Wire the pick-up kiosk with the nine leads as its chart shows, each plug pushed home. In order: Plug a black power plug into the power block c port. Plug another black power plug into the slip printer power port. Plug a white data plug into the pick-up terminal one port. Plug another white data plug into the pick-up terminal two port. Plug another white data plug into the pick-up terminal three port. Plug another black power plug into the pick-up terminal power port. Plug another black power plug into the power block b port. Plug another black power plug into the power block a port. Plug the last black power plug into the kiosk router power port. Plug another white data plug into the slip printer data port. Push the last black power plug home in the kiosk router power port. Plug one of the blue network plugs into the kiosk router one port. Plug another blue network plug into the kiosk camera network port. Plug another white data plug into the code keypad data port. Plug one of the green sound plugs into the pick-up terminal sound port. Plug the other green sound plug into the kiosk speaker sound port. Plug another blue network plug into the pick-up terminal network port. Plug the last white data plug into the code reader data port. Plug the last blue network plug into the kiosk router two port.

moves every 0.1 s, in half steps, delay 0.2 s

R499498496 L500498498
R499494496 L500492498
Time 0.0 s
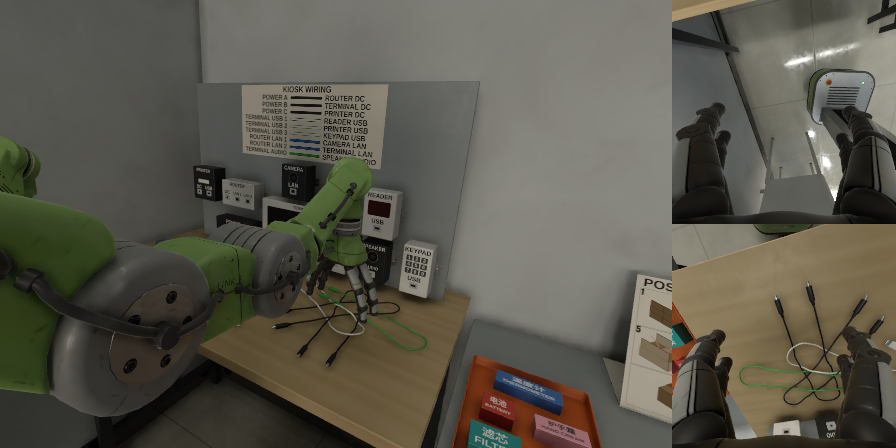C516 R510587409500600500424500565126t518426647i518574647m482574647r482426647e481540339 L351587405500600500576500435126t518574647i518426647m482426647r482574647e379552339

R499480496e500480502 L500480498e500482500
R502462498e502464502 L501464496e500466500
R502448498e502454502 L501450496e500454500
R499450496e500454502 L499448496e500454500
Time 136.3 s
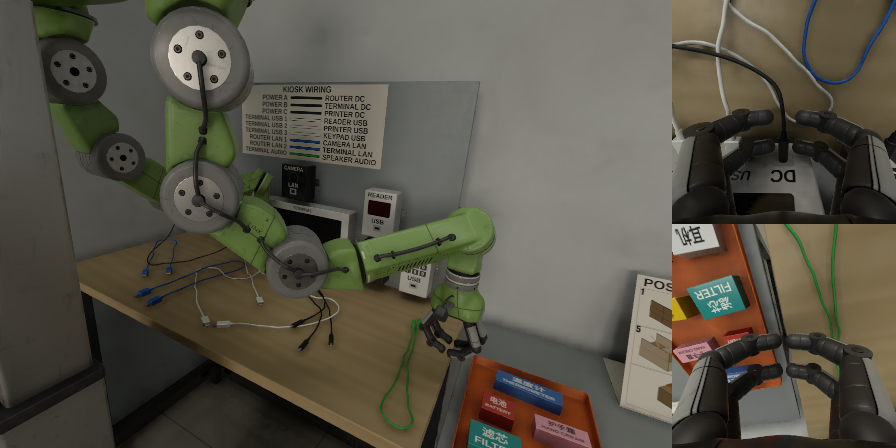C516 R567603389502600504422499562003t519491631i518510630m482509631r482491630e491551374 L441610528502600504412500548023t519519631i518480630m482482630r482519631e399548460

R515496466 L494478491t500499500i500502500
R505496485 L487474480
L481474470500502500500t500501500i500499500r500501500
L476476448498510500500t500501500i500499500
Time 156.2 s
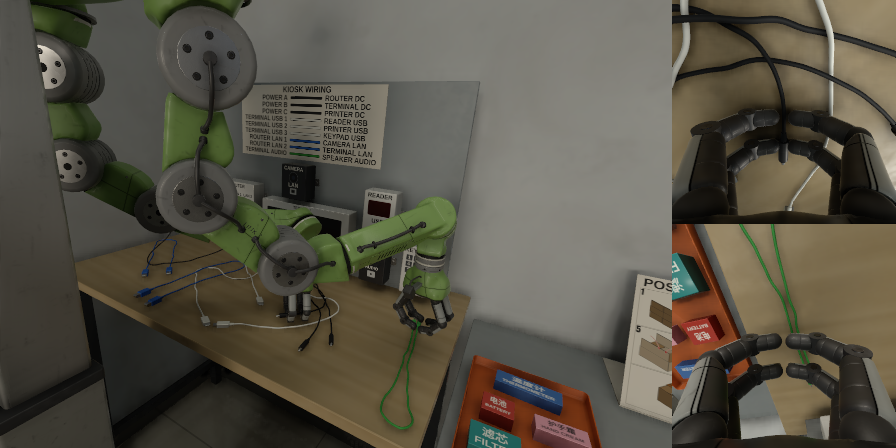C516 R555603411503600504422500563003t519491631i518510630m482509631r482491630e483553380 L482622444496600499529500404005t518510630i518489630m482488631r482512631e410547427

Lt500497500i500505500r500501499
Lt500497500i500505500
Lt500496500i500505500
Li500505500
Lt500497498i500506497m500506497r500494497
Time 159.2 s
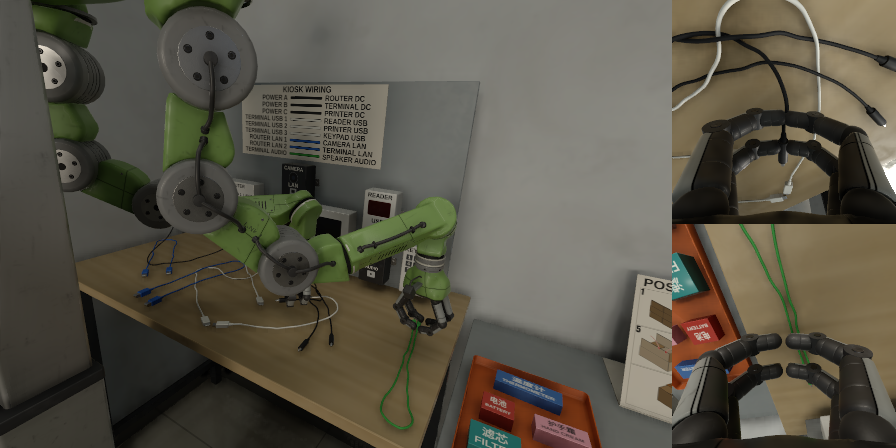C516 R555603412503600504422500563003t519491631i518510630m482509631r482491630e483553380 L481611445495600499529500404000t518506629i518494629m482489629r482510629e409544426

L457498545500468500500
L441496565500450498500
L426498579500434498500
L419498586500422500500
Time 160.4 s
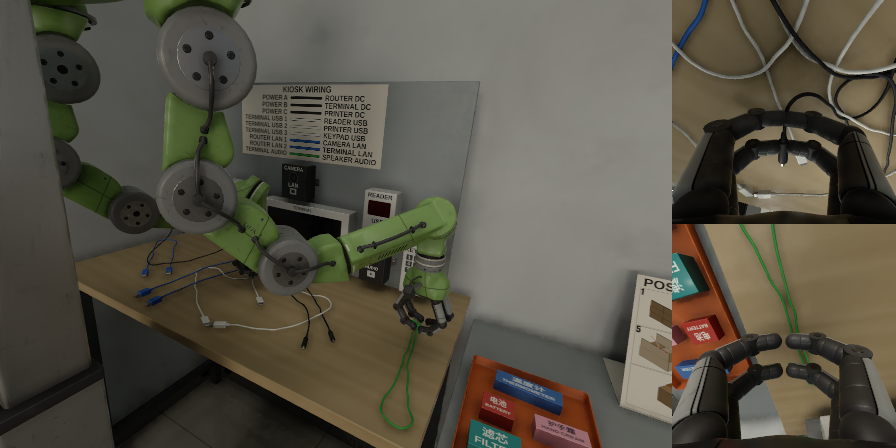C516 R555603411502600504422500563003t519491631i518510630m482509631r482491630e483553380 L443610484501600496598500518000t518505630i518495630m482489629r482510629e387551432

L433498550500414502500i500529474m500530476
L435498548502414502500
L438498545502414502500
L438496545500414502500r500470476
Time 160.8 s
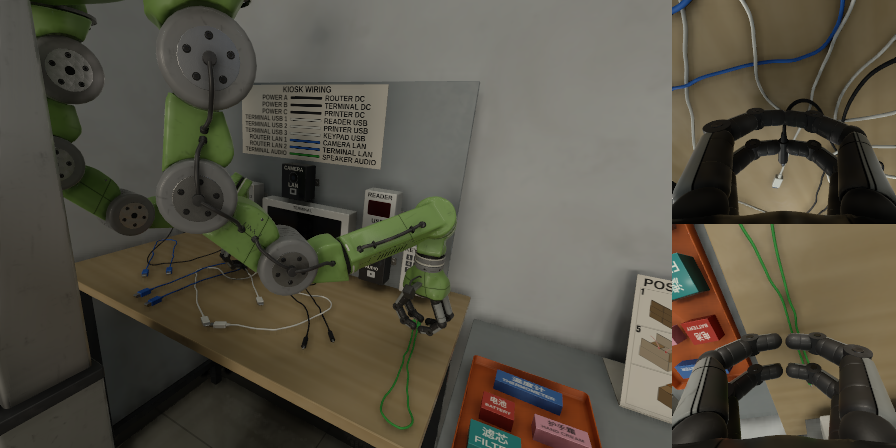C516 R555603412503600504422500563003t519491631i518510630m482509631r482491630e483553380 L429610495503600497568500573000t518505630i518495630m482490629r482510630e383553433

L439498547500412502500e491498514
L441498546500412502500
L441498546500414502500
L439498549500414502500
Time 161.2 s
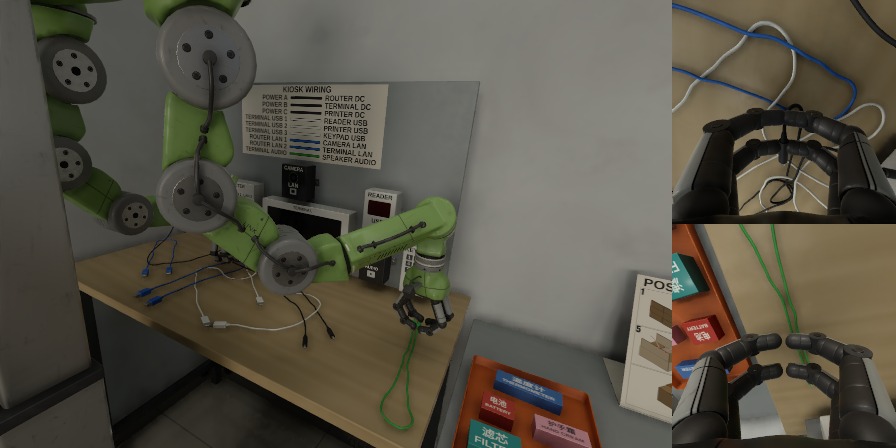C516 R555603412503600504422500563003t519491631i518510630m482509631r482491630e483553380 L417610505503600499511500599000t518505630i518495630m482490630r482510630e381553436

L440498553500414502500
L439498557500414502500
L439498565500414502500
L441496575500418502500
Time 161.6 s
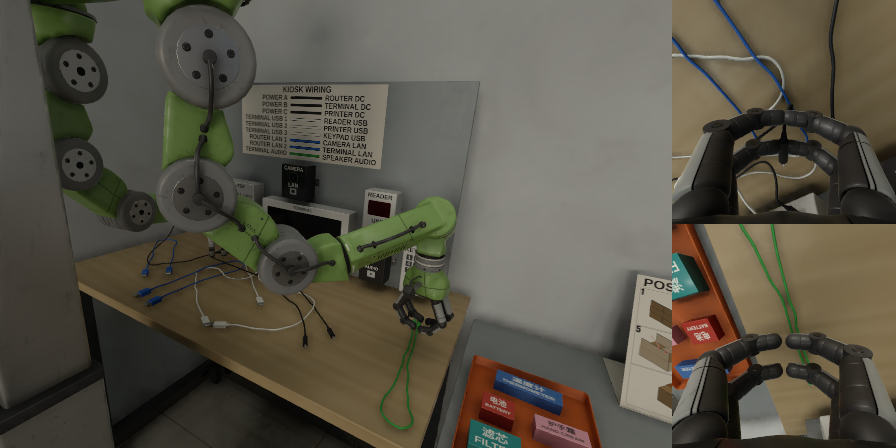C516 R555603412503600504422500563003t519491631i518510630m482509631r482491630e483553380 L403610518502600500444501583000t518505630i518495630m482490630r482510630e380554443

L457496582500432500500
L478496583502450500500
L500498574502472502500
L516498562
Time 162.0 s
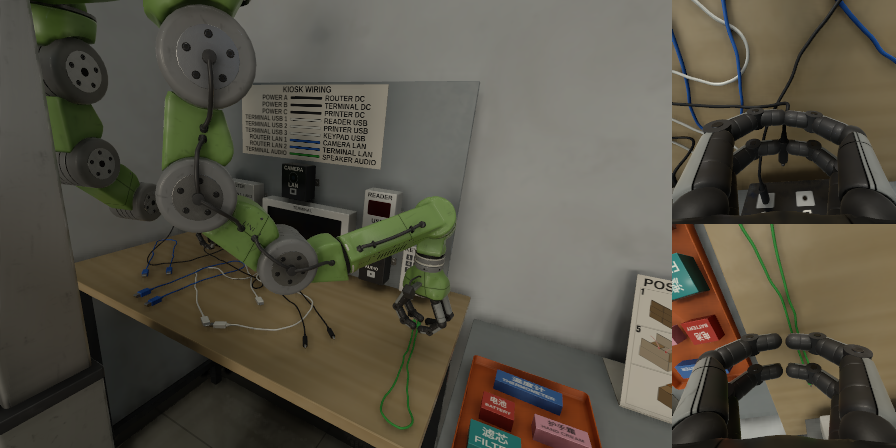C516 R555603412503600504422500563003t519491631i518510630m482509631r482491630e483553380 L396610533501600500415501552000t518505630i518495630m482490630r482510630e380550457

L520500545
L517500529
L509498514
hold
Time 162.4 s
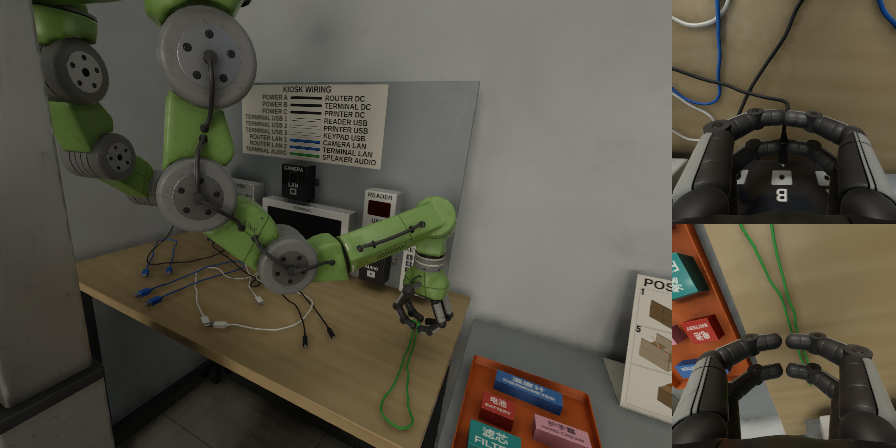C516 R555603412503600504422500563003t519491631i518510630m482509631r482491630e483553379 L399610544500600501412500548000t518505630i518495630m482490630r482510630e383544468

L500498498
hold
hold
hold
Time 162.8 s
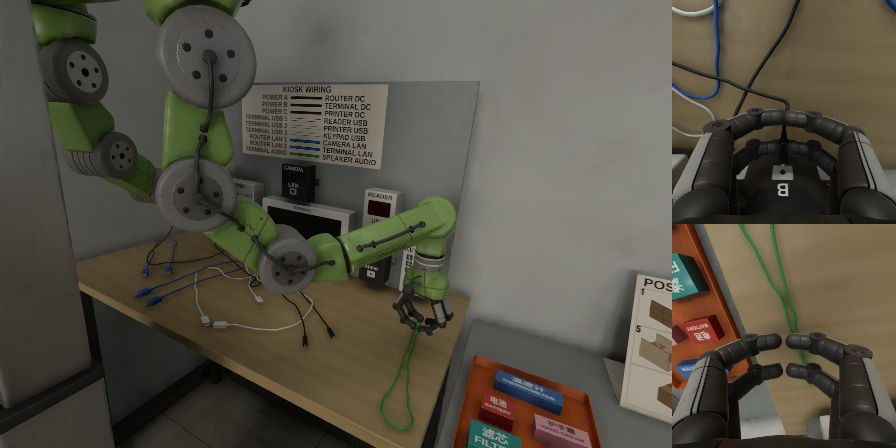C516 R555603412503600504422500563003t519491631i518510630m482509631r482491630e483553379 L399610545501600501412500548000t518505630i518495630m482490630r482510630e383544468

hold
L500498498
hold
L500498498
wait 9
Lt501480483
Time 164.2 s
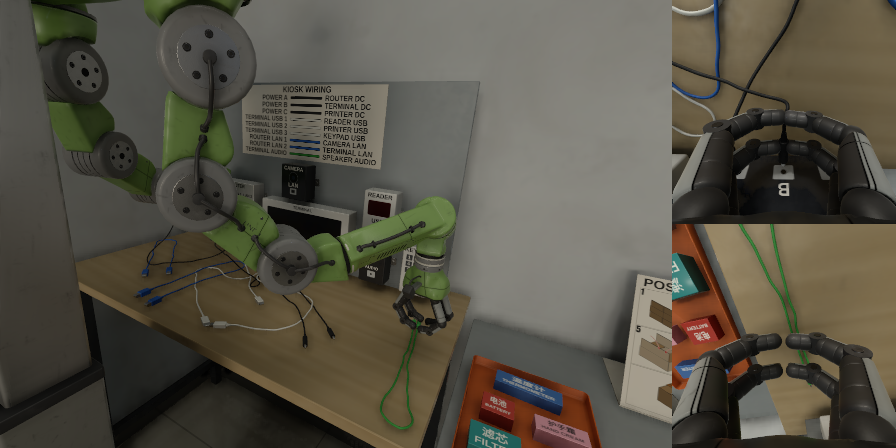C516 R555603412503600504422500563003t519491631i518510630m482509631r482491630e483553380 L400610545501600501413500548000t518505630i518495630m482490630r482510630e383544468

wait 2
L500498502i500530473
L502498508t500480483
L504498507
L503500505r500470475
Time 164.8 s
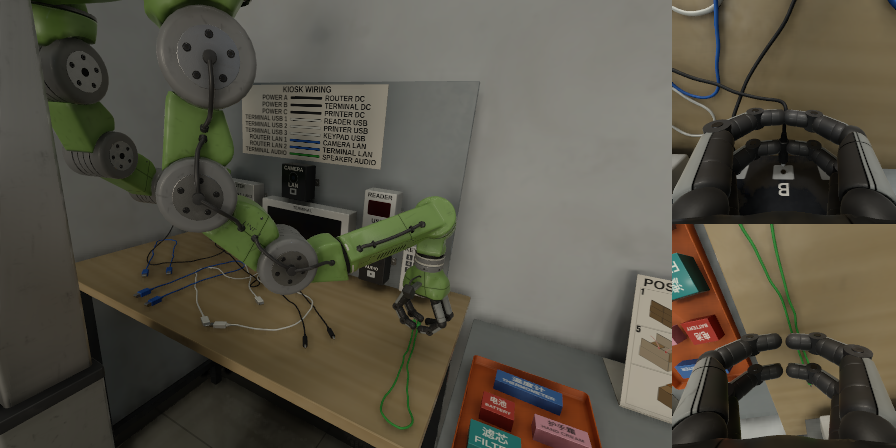C516 R555603412503600504422500563003t519491631i518510630m482509631r482491630e483553380 L400610545501600501413500548000t518506630i518494630m482490630r482510630e383543469

L503498505
L503498505
L503500505502500498500
L504498507503500497500
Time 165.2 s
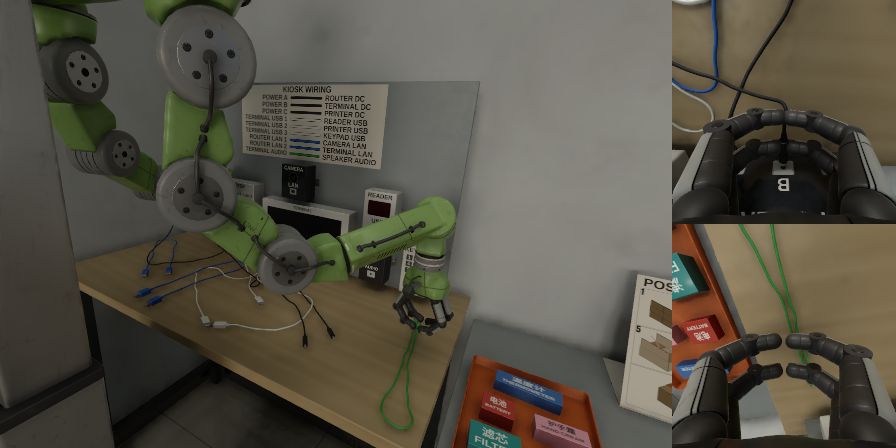C516 R555603412503600504422500563003t519491631i518510630m482509631r482491630e483553380 L401610547501600501412500548000t518506630i518494631m482490630r482510630e384542471

L504498509505500497500
L505496511506500499500
L505494513504500499500
L507494515
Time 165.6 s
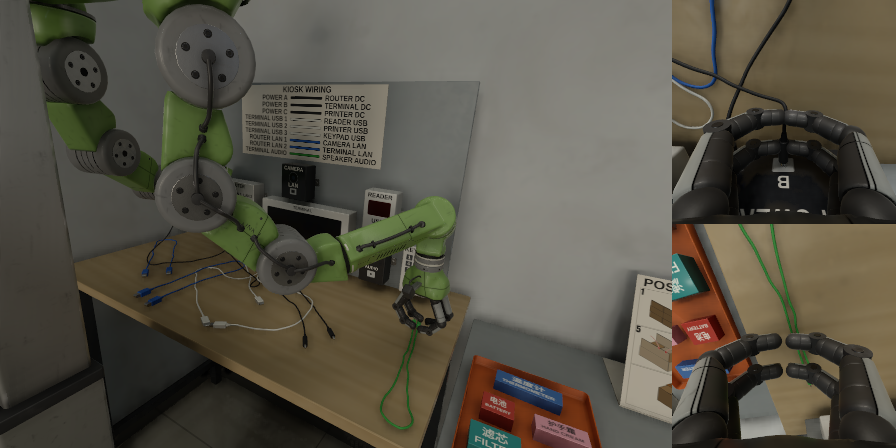C516 R555603411503600504422500563003t519491631i518510630m482509631r482491630e483553380 L401610548502600503412501548000t518506630i518495631m482490630r482510630e384543471

L508492517
L508492519
hold
hold
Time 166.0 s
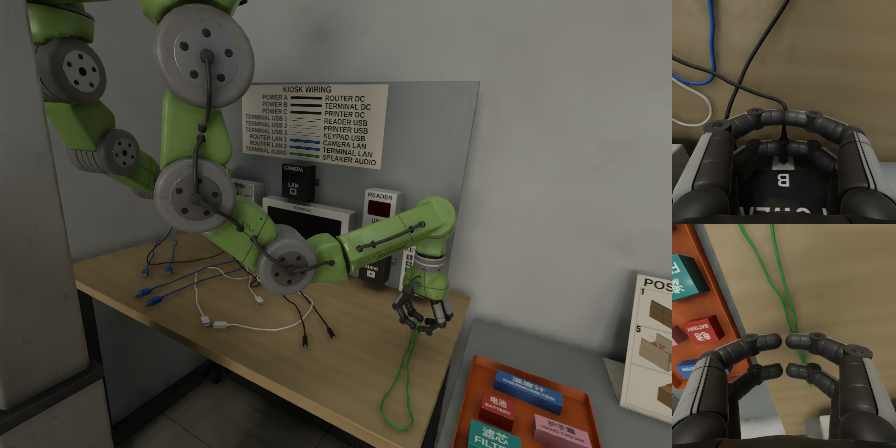C516 R555603411503600504422500563003t519491631i518510630m482509631r482491630e483553380 L402610549503600504412500548000t518506630i518495631m482490630r482510630e384541472

hold
hold
L507492513
L507492515
L508492517
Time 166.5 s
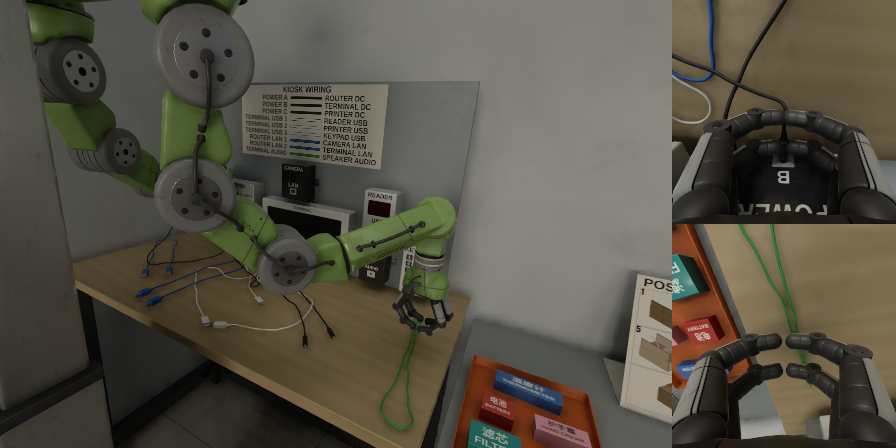C516 R555603411503600504422500563003t519491631i518510630m482509631r482491630e483553380 L402610549502600504412500548000t518506630i518495631m482490630r482510630e384541473

L508492519
hold
hold
hold
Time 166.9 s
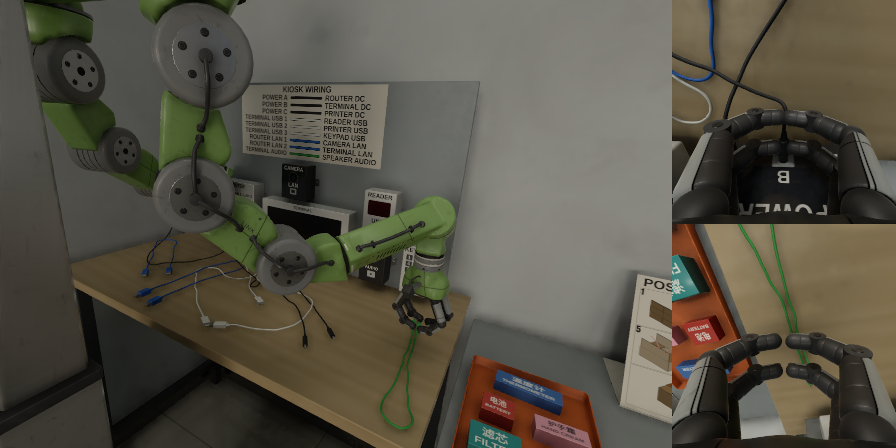C516 R555603411503600504422500563003t519491631i518510630m482509631r482491630e483553380 L402610550503600504412500548000t518506630i518495631m482490630r482510630e384541473

R506502492 L504494509t500482485i500527476m500527479r500472478
R514502480 L500498502t500493493i500513489m500515490r500484490
R528500459 L500498500t500507499i500495498m500499499r500501499
R537500436 L500498500t500512501i500488500m500493501r500507501
R546498414 Lt501512501i500487500m500492501r500508501
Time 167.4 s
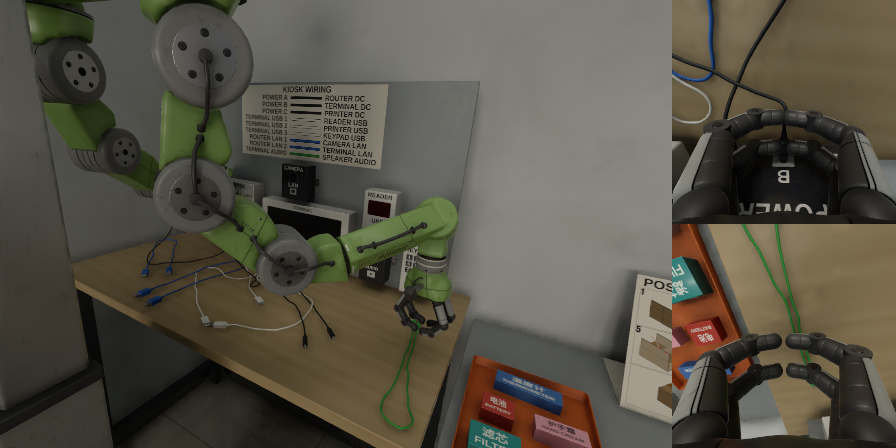C516 R557603408503600504422500563003t519491631i518510630m482509631r482491630e485553379 L402610550503600505412500548000t518506630i518494631m482490630r482510630e384542472

R550500403 Li500488501m500492501r500508501
R547498409 Lt500502500i500496500m500497500r500503500
R539498421 L497496497
R526498445 L497488495i500502500m500501500r500499500
